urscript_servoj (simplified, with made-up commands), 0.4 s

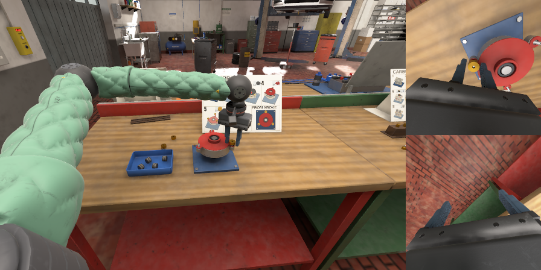R joints 114 78 -99 107 -81 102 -151, 660 -560 223, 0 0 -100, 0 100 0, 110. L joints 103 54 -100 116 -83 87 -117, 692 241 110, 0 0 -100, -3 100 0, 32. Torso joints 625. Head 31 32. Camera 138 44 505, 72 43 -54, 51 -86 -1
right: servoj([1.9882, 1.3634, -1.7353, 1.8648, -1.4203, 1.7746, -2.6319])
right: rq_move(0)
left: servoj([1.7981, 0.9480, -1.7523, 2.0261, -1.4573, 1.5145, -2.0468])
left: rq_move(182)
set_torso([0.625])
set_head([0.5361, 0.5598])

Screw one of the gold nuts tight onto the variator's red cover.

right: servoj([1.9908, 1.3621, -1.7335, 1.8629, -1.4183, 1.7785, -2.6318])
left: servoj([1.8334, 0.9441, -1.7909, 2.0242, -1.4388, 1.4992, -1.1661])
set_torso([0.622])
set_head([0.5348, 0.5601])
